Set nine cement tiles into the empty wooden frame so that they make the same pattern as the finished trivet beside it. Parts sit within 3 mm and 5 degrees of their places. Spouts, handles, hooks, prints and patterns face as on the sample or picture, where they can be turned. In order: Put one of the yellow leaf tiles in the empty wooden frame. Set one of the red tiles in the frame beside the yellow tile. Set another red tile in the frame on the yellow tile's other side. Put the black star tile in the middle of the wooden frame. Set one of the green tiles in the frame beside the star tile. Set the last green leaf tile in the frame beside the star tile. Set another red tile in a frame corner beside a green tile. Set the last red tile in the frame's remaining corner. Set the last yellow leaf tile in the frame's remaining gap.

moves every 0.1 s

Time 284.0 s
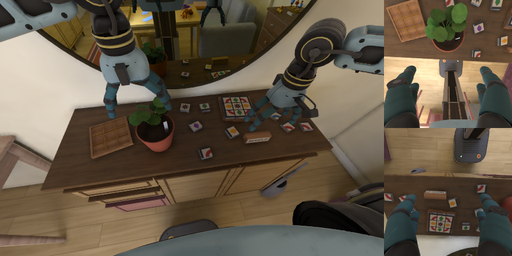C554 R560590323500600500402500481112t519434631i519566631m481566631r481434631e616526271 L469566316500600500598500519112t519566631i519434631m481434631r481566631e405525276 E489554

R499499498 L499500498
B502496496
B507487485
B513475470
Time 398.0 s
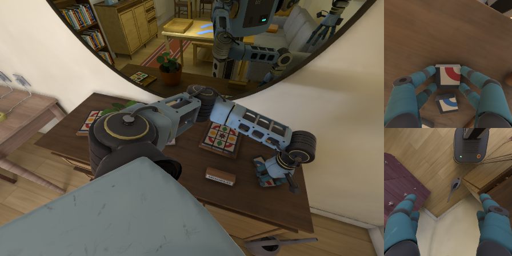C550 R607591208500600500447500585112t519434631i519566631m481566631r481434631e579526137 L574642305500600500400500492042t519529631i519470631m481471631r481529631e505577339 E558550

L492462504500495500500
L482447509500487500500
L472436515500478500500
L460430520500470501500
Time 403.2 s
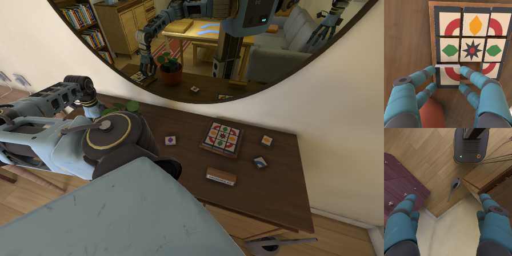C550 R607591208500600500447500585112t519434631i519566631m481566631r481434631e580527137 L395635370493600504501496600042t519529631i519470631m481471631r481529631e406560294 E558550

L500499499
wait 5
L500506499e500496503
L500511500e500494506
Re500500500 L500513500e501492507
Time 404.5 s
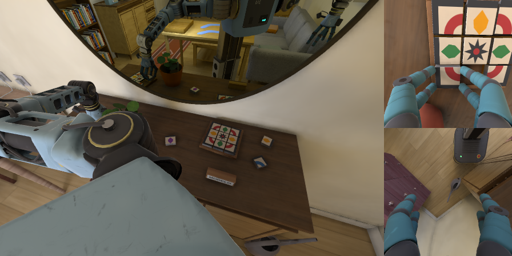C550 R607591208500600500447500585112t519434631i519566631m481566631r481434631e580527137 L395640370493600504500496600042t519529631i519470631m481471631r481529631e406557297 E558550

L502501498e500493504
L501500498498500498500e501493507
L500501499497500496500e502495510
hold
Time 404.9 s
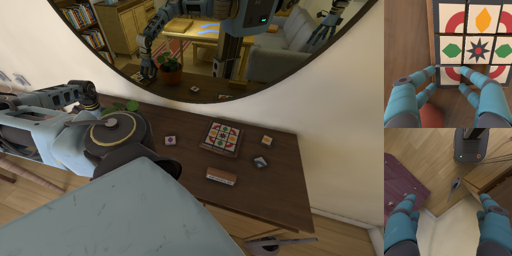C550 R607591208500600500447500585112t519434631i519566631m481566631r481434631e580527137 L395640369495600503500497600042t519529631i519471631m481471631r481529631e406554299 E558550

L500500500498500498500
hold
hold
hold
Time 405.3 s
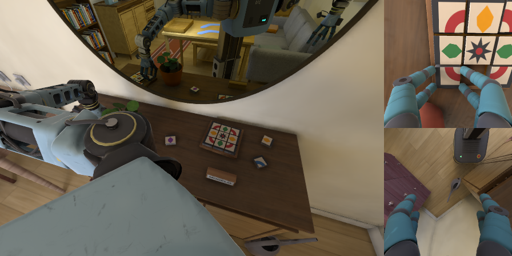C550 R607591208500600500447500585112t519434631i519566631m481566631r481434631e580527137 L395641369497600501500499600042t519529631i519470631m481471631r481529631e407554300 E558550

Lt500492498i500512497m500512497r500488497
L501498499t500497499i500504499m500504499r500496499
Lt500501500i500499500m500499500r500501500
Lt500503500i500497500m500497500r500503500
L500498499t500505500i500496500m500496500r500505500
hold
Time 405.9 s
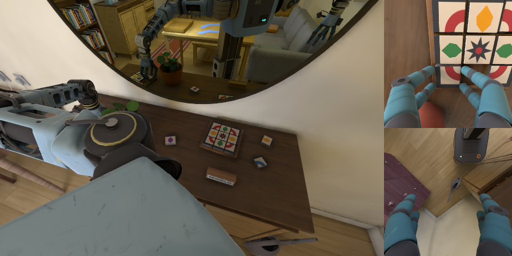C550 R607591208500600500447500585112t519434631i519566631m481566631r481434631e580527137 L395640369497600501500499600048t519532631i519468631m481468631r481532631e407554300 E558550

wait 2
Li500499500
hold
L500497499t500506500i500494500m500494500r500506500
L501492499
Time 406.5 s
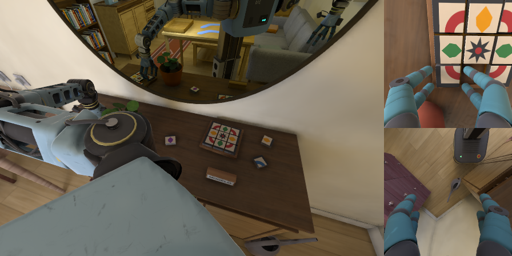C550 R607591208500600500447500585112t519434631i519566631m481566631r481434631e580527137 L395640369497600501500499600058t519537631i519463631m481463631r481537631e407554300 E558550

L501482499
L500469499500500499500
L500453499500500498500
L500439499499500497500e499480489
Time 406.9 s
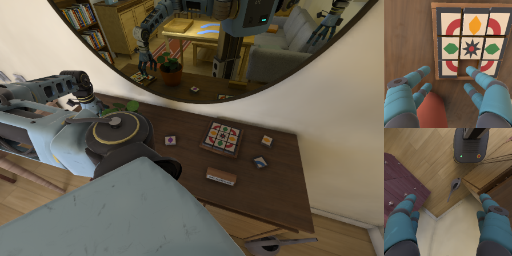C550 R607591208500600500447500585112t519434631i519566631m481566631r481434631e580527137 L395629369498600501500499600064t519540631i519460631m481460631r481540631e406550298 E558550

L500427499e500477489
L500418499e502472489
L505414499e503471493
L514415498500498499500e504472493
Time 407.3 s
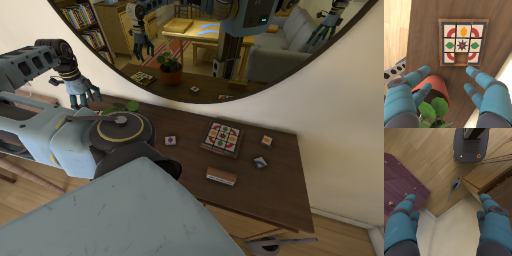C550 R607591208500600500447500585112t519434631i519566631m481566631r481434631e580527138 L396603369499600500500500600064t519540631i519460631m481460631r481540631e407541294 E558550

L528423497500496499500e502485494
L544434495500494499500e501494496
L558449494499492499500e500499498
L568464493499490499500e501497502
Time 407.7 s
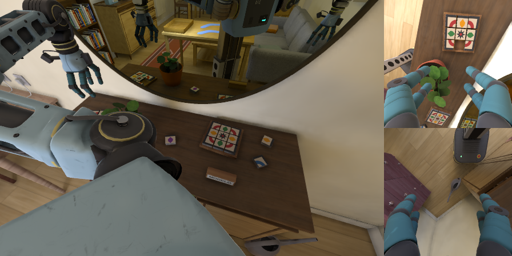C550 R607591208500600500447500585112t519434631i519566631m481566631r481434631e580527138 L410582368499600501493499600064t519540631i519460631m481460631r481540631e407537292 E558550

L574477492499489499500
L577488492499489499500
L579495491499489499500
L579499491500489499500
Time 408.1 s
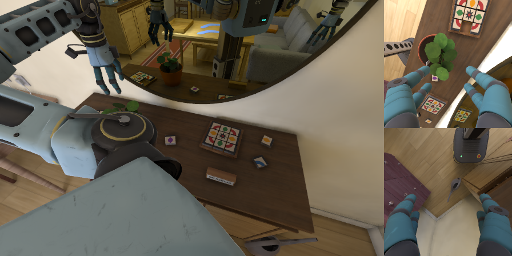C550 R607591208500600500447500585112t519434631i519566631m481566631r481434631e580527138 L435578366499600500481500598064t519540631i519460631m481460631r481540631e408535295 E558550

L579500491500488499500e508493525
L579500491500488499500e510495532
L579500492500488498500
L579500492500489498500
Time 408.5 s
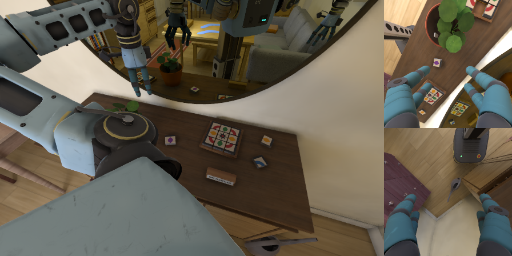C550 R607591208500600500447500585112t519434631i519566631m481566631r481434631e580527138 L460578364499600501468499595064t519540631i519460631m481460631r481540631e411532304 E558550

L579501491499489498500
L580501491499489499500
L580501491500489499500e533509557
L580501491500489498500e540520561
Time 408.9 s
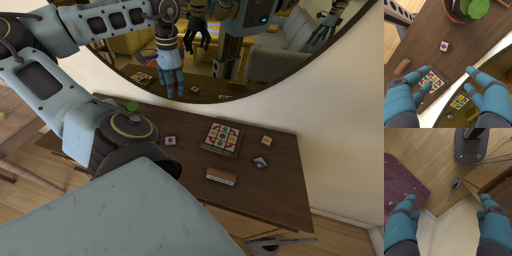C550 R607591208500600500447500585112t519434631i519566631m481566631r481434631e580527137 L486578361498600500457499590064t519540631i519460631m481460631r481540631e420531320 E558550

L579500491500488498500
L579500491500488498500
L572501492500489498500
Re500500500 L560501493499490498500e567562543
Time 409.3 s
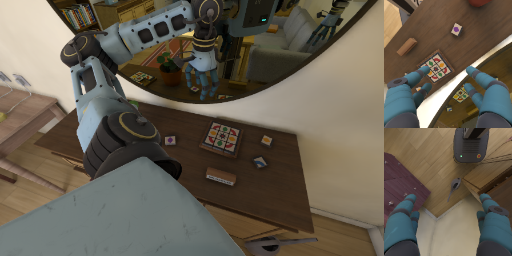C550 R607591208500600500447500585112t519434631i519566631m481566631r481434631e580527137 L510578359498600500447499584064t519540631i519460631m481460631r481540631e438546342 E558550

Re500500500 L550501494499492498500e556538527
L544499493500493499500e547516518
L549498492501493499500e550504515
L559498492501492499500e559499513
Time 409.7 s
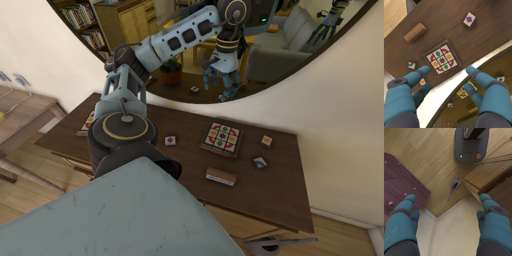C550 R607591208500600500447500585112t519434631i519566631m481566631r481434631e580527137 L526578357500600499439500579064t519540631i519460631m481460631r481540631e455556349 E558550

L570503492501490499500e565495510
L576510492501490500500e566489505
Re500496501 L577521491501489500500e563487499
L575532491501489499500e561494496
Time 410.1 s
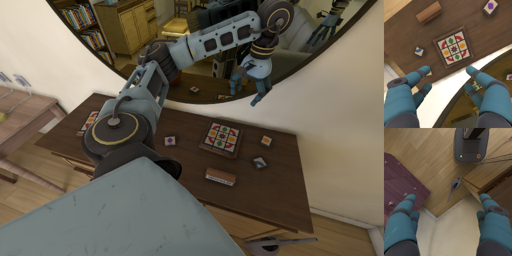C550 R607592208500600500447500585112t519434631i519566631m481566631r481434631e579527137 L550583355498600499430499572064t519540631i519460631m481460631r481540631e476554351 E558550

L571545492501489498500e558503491
L567554493501490498500e557514486
Re501501501 L563562493501491498500e555519482
L559567493501492498500
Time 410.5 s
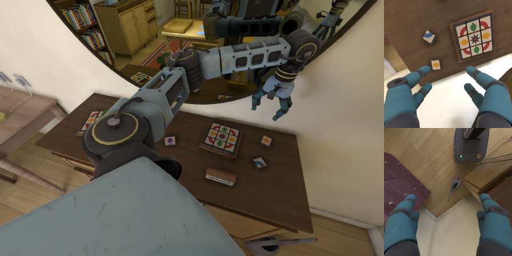C550 R607592208500600500447500585112t519434631i519566631m481566631r481434631e579527137 L573600353499600500423499563064t519540631i519460631m481460631r481540631e495556348 E558550

L553572494501492499500
L545573495501493498500
L533571496500495498500
L519564497500497498500
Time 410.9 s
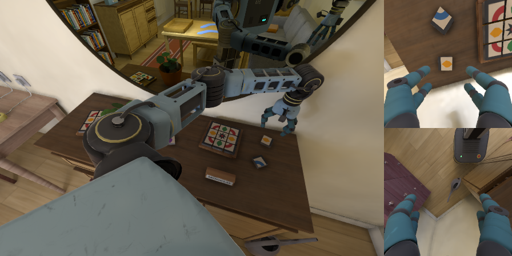C550 R607591208500600500447500585112t519434631i519566631m481566631r481434631e579527137 L587622351499600500418499558064t519540631i519460631m481460631r481540631e510563339 E558550

L508551498
L502537499
L499523499
hold
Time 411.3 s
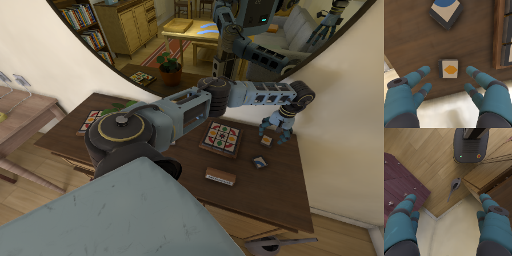C550 R607591208500600500447500585112t519434631i519566631m481566631r481434631e579527137 L589634351500600500418500557064t519540631i519460631m481460631r481540631e514569335 E558550

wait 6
L498500500
hold
hold
L498501500t500498500i500501500m500502500r500498500
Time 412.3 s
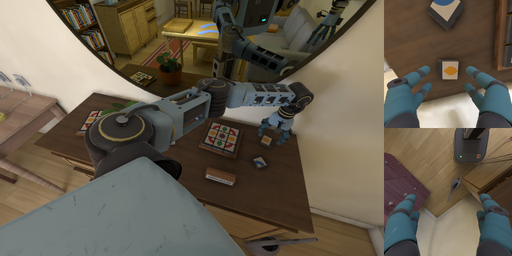C550 R607591208500600500447500585112t519434631i519566631m481566631r481434631e579527137 L589635351500600500418500557064t519540631i519460631m481460631r481540631e514569335 E558550

L498509500t500495500i500505500m500505500r500495500
L498519500t500495500
L498523500t500495500i500505500m500505500r500495500
L498522500t500495500i500505500m500505500r500495500
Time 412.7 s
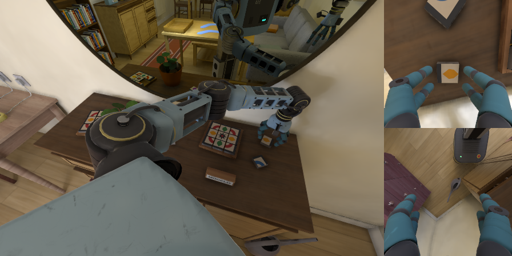C550 R607591208500600500447500585112t519434631i519566631m481566631r481434631e579527137 L588640351500600500418500557054t519535631i519464631m481465631r481536631e515571334 E558550

L498514500t500495500i500505500m500505500r500495500
Lt500495500i500505500m500505500r500495500
L498502500t500495500i500505500m500505500r500495500
Lt500499500i500505500m500505500r500495500
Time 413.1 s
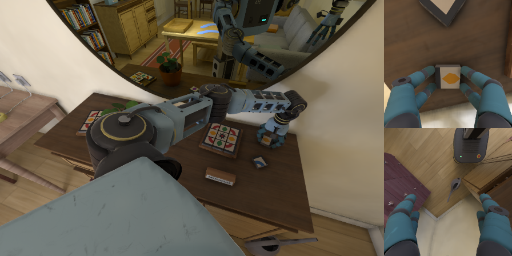C550 R607591208500600500447500585112t519434631i519566631m481566631r481434631e579527137 L588644351500600500418500557044t519530631i519469631m481469631r481530631e515573333 E558550

Lt500499500i500503500m500502500r500498500
Lt500495499i500509498m500509498r500492498
Lt500490498i500515497m500515497r500485497
Lt500489498i500517496m500517496r500483496
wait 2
L499493500
L498485500
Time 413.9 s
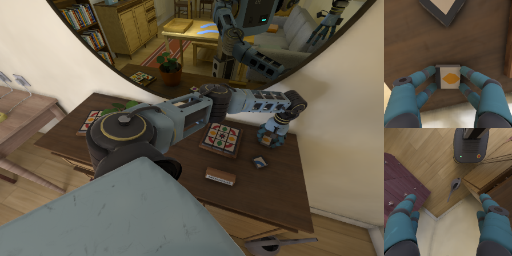C550 R607591208500600500447500585112t519434631i519566631m481566631r481434631e579527137 L588643351500600500418500557042t519529631i519470631m481471631r481529631e515573333 E558550

L496470500
L491456501
L479441505501500501500
L465432509
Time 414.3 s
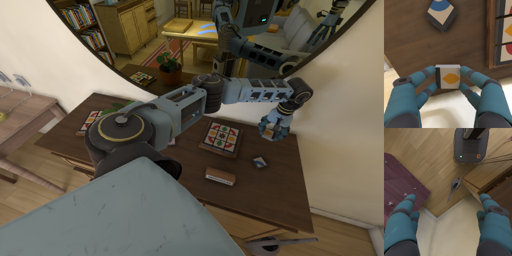C550 R607591208500600500447500585112t519434631i519566631m481566631r481434631e579527137 L585628352500600501418500557042t519529631i519470631m481471631r481529631e510568338 E558550

L450431514
L439436518500500502500
L430446522
L426458524500500503500
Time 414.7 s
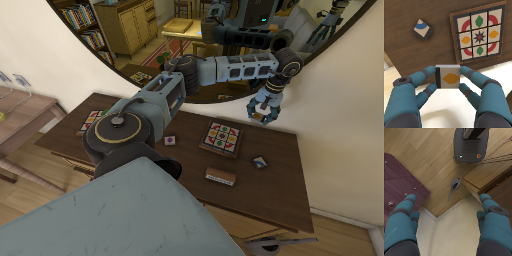C550 R607591208500600500447500585112t519434631i519566631m481566631r481434631e579527137 L566608358499600502418498557042t519529631i519470631m481471631r481529631e493560348 E558550

L423473525
L422485525500500503500
L421493525500500503500
L420497525500499503500
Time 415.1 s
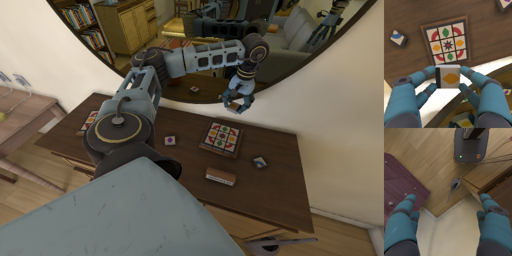C550 R607591208500600500447500585112t519434631i519566631m481566631r481434631e579527137 L541603367497600502418496557042t519529631i519470631m481471631r481529631e471557351 E558550

L420499524500497503500
L420499523501495503500
L421499523501493502500
L421499523501492502500
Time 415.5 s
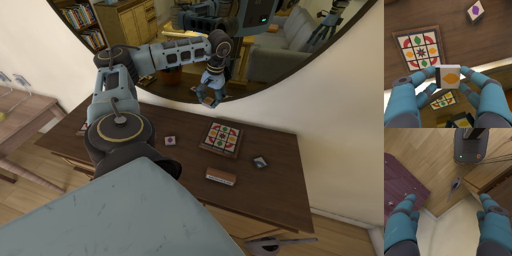C550 R607591208500600500447500585112t519434631i519566631m481566631r481434631e580527137 L516603375495600503415494552042t519529631i519470631m481471631r481529631e449554347 E558550

L420499523501491502500
L420499522501490503500
L421499521501490503500
L421499521502490502500
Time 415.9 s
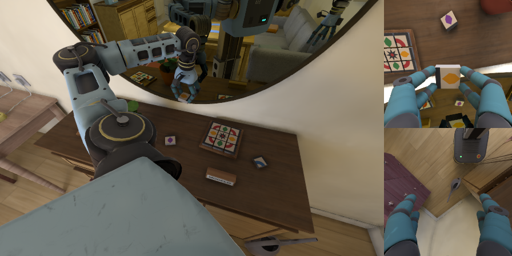C550 R607591208500600500447500585112t519434631i519566631m481566631r481434631e580527137 L490603383493600503410492543042t519529631i519470631m481471631r481529631e433550338 E558550

L421499520502490502500e466490470
L421498519502490502500e470491470
L421499517502490502500e474492471
L420499515502490502500e477493472
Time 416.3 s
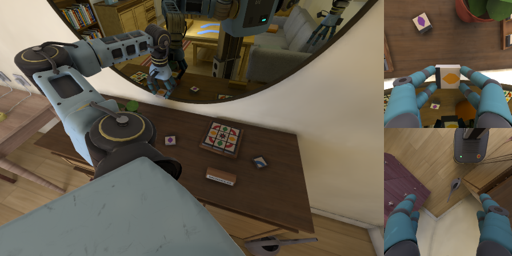C550 R607591208500600500447500585112t519434631i519566631m481566631r481434631e580527137 L464603389491599504406490532042t519529631i519470631m481471631r481529631e422546329 E558550

L420499511502491502500e479493472
L420499507502490502500e481496473
L420499501502490502500
L419499496502490502500
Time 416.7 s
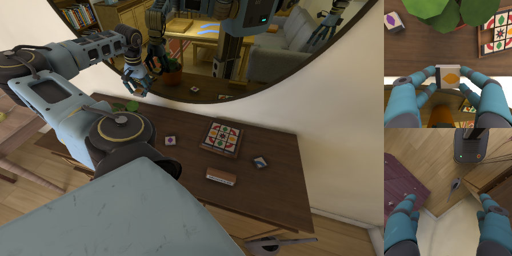C550 R607591208500600500447500585112t519434631i519566631m481566631r481434631e580527137 L438603392489599505403488521042t519529631i519470631m481471631r481529631e416545320 E558550

L419500491502490502500
L419504487503491502500e485499470
L421514483503491502500e486504471
L425527480503490502500e488508475
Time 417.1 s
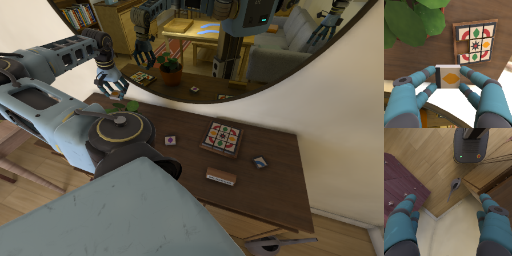C550 R607591208500600500447500585112t519434631i519566631m481566631r481434631e580527137 L412606388487599507401486510042t519529631i519470631m481471631r481529631e411544310 E558550

L435543480502491502500e491513480
L448555481501492501500
L466560487501494501500
L481558492
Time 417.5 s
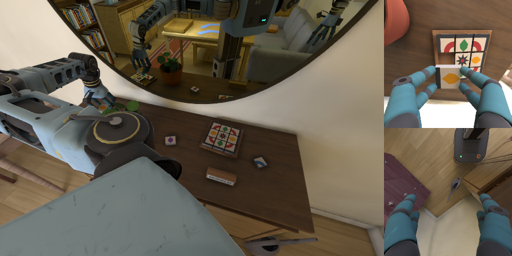C550 R607591208500600500447500585112t519434631i519566631m481566631r481434631e580527137 L396624383486599507401486502042t519529631i519470631m481471631r481529631e409549306 E558550

L493546496
L499532498
L501517499
hold
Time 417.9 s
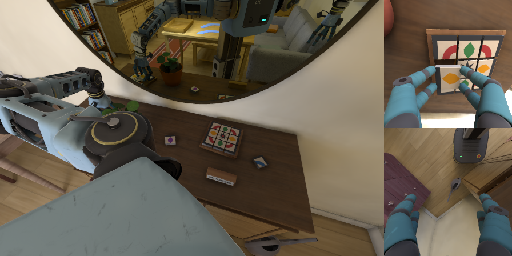C550 R607591208500600500447500585112t519434631i519566631m481566631r481434631e580527137 L394634382485599507401485501042t519529631i519470631m481471631r481529631e409553307 E558550

hold
hold
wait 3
L502499499e499502499
Le499502498
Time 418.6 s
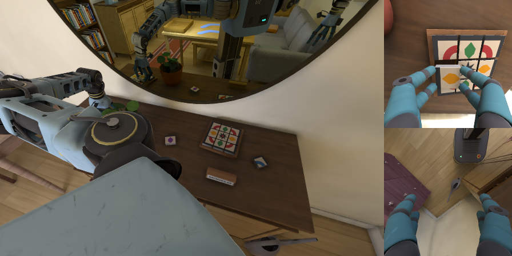C550 R607591208500600500447500585112t519434631i519566631m481566631r481434631e580527137 L395635383485599507401485501042t519529631i519470631m481471631r481529631e409553307 E558550

hold
hold
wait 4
L501505499500500501500
L501511499
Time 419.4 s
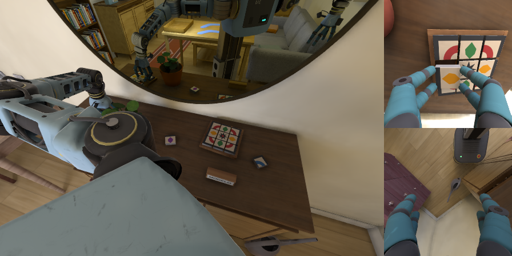C550 R607591208500600500447500585112t519434631i519566631m481566631r481434631e580527137 L395635383485599507401485501042t519529631i519470631m481471631r481529631e409553307 E558550

L501513499
L500511499
L500507499
L500504499
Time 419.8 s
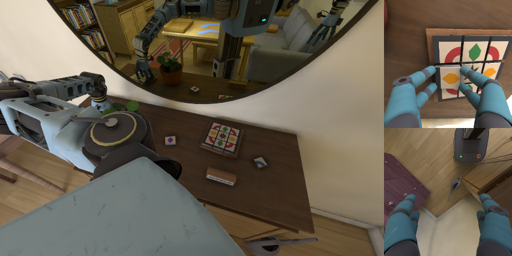C550 R607591208500600500447500585112t519434631i519566631m481566631r481434631e580527137 L395639382484599507401484501042t519529631i519470631m481471631r481529631e410555308 E558550

L501502498
L502501497
L502500498498500500500
L501500499497499500500
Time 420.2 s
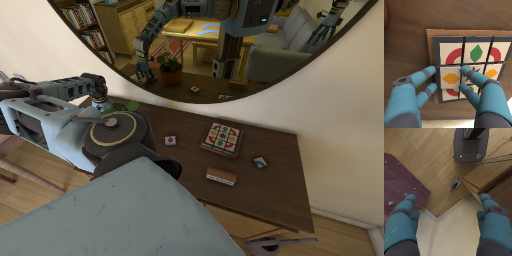C550 R607591208500600500447500585112t519434631i519566631m481566631r481434631e580527137 L395640382484599506401484501042t519529631i519471631m481471631r481529631e410555309 E558550

L501500500
L501500500498500500500
hold
hold
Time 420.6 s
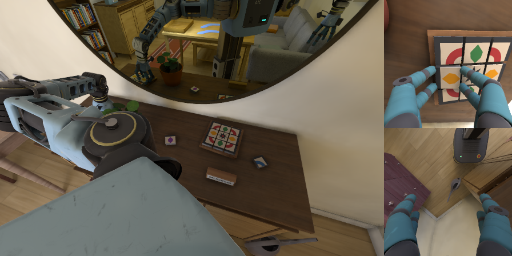C550 R607591208500600500447500585112t519434631i519566631m481566631r481434631e580527137 L396640382484599503401484501042t519529631i519471631m481471631r481529631e410555310 E558550

hold
L501499499t500492498i500512497m500512497r500488497
Lt500497499i500504499m500504499r500496499
L501498498t500501500i500499500m500499500r500501500
Lt500503500i500497500m500497500r500503500
Lt500504500i500495500m500495500r500504500
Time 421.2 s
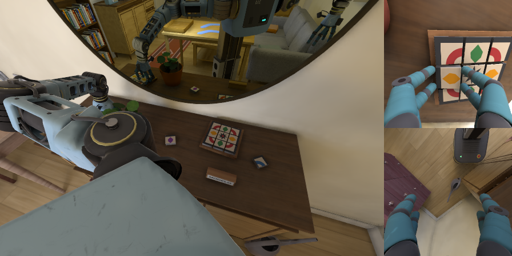C550 R607591208500600500447500585112t519434631i519566631m481566631r481434631e580527137 L396640382484599503401484501047t519532631i519469631m481469631r481532631e410555310 E558550

L500498499i500496500m500496500
hold
Lt500502500
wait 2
L500491499t500511500i500489500m500489500r500511500
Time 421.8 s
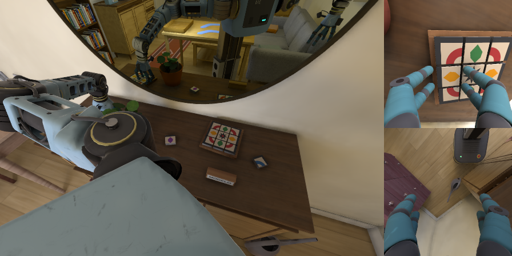C550 R607591208500600500447500585112t519434631i519566631m481566631r481434631e580527137 L396639382484599503401484501053t519535630i519465631m481466631r481534631e410555310 E558550

L499480499e497495494
Re500500500 L496460497499500497500t500508500e496490489
L490442496499500493500r500505500e495488487
L477430491498500490500e496484487
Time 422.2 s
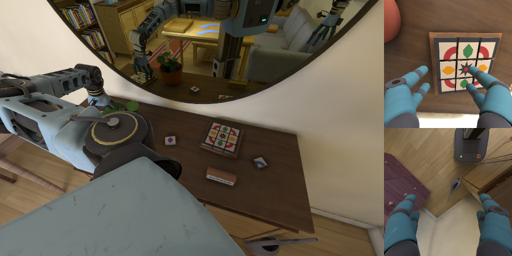C550 R607591208500600500447500585112t519434631i519566631m481566631r481434631e580527137 L395629382487599503401487501073t519545631i519455631m481456631r481544631e409552307 E558550

L466428487498500489500e497486490
L464440487498500490500
L469456488498500492500
L480475492
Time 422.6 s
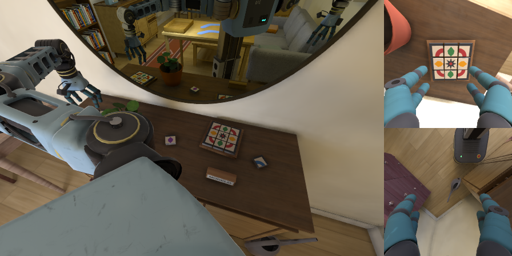C550 R607591208500600500447500585112t519434631i519566631m481566631r481434631e580527138 L384609378498600501400498501074t519545631i519455631m481455631r481546631e409548305 E558550

hold
hold
L499498499
hold
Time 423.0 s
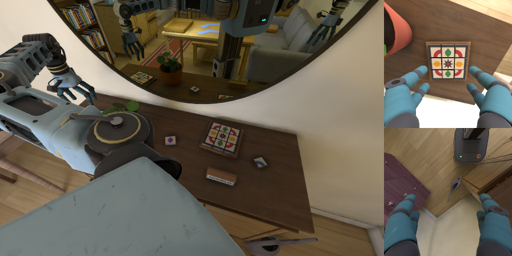C550 R607591208500600500447500585112t519434631i519566631m481566631r481434631e580527137 L382606377500600500400500501074t519545631i519455631m481455631r481546631e409547306 E558550

hold
hold
hold
hold
